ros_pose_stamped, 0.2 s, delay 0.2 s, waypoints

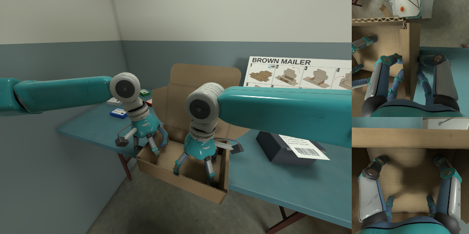R 380 48 794, -1 0 -100, -70 71 0, 120, tips 0 -67 123, 66 0 124, 0 67 123, -68 0 123. L 382 189 809, 0 -28 -96, -68 70 -21, 33, tips 0 25 121, 21 0 121, 0 -21 121, -28 0 121. Base. Head 21 35. Camera 156 30 1119, 77 29 -56, 35 -94 0
right_pose: {position: {x: 0.3804, y: 0.0476, z: 0.7937}, orientation: {x: 0.378, y: -0.926, z: 0.000, w: 0.003}}
right_gripper: {position: 0.1204}
right_thumb: {thumb_x: 0.0000, thumb_y: -0.0669, thumb_z: 0.1232}
right_index: {index_x: 0.0657, index_y: 0.0000, index_z: 0.1236}
right_middle: {middle_x: 0.0000, middle_y: 0.0669, middle_z: 0.1232}
right_ring: {ring_x: -0.0681, ring_y: 0.0000, ring_z: 0.1229}
left_pose: {position: {x: 0.3819, y: 0.1890, z: 0.8095}, orientation: {x: 0.364, y: -0.920, z: 0.133, w: 0.054}}
left_gripper: {position: 0.0327}
left_thumb: {thumb_x: 0.0000, thumb_y: 0.0253, thumb_z: 0.1212}
left_index: {index_x: 0.0213, index_y: 0.0000, index_z: 0.1209}
left_middle: {middle_x: 0.0000, middle_y: -0.0209, middle_z: 0.1209}
left_ring: {ring_x: -0.0278, ring_y: 0.0000, ring_z: 0.1211}
base: {forward: 0.0000, left: 0.0000, turn_left: 0.000}
head: {pan: 0.361, tilt: 0.603}

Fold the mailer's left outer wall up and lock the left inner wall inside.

right_pose: {position: {x: 0.3799, y: 0.0467, z: 0.7849}, orientation: {x: 0.378, y: -0.926, z: -0.005, w: -0.004}}
right_gripper: {position: 0.1187}
right_thumb: {thumb_x: 0.0000, thumb_y: -0.0650, thumb_z: 0.1240}
right_index: {index_x: 0.0636, index_y: 0.0000, index_z: 0.1245}
right_middle: {middle_x: 0.0000, middle_y: 0.0665, middle_z: 0.1237}
right_ring: {ring_x: -0.0640, ring_y: 0.0000, ring_z: 0.1240}
left_pose: {position: {x: 0.3810, y: 0.1991, z: 0.7951}, orientation: {x: 0.366, y: -0.921, z: 0.124, w: 0.056}}
left_gripper: {position: 0.0172}
left_thumb: {thumb_x: 0.0000, thumb_y: 0.0133, thumb_z: 0.1170}
left_index: {index_x: 0.0025, index_y: 0.0000, index_z: 0.1130}
left_middle: {middle_x: 0.0000, middle_y: -0.0030, middle_z: 0.1129}
left_ring: {ring_x: -0.0100, ring_y: 0.0000, ring_z: 0.1150}
head: {pan: 0.360, tilt: 0.604}
